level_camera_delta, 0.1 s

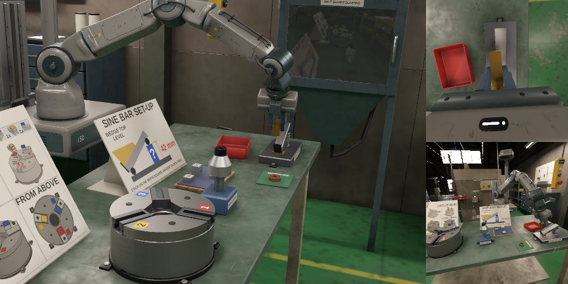R 212 409 1525, 11 91 40, 96 0 -28, 22. Base. Camera 519, 1 29 96, 100 -4 0

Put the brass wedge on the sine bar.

R509511495501505500478 B500500500
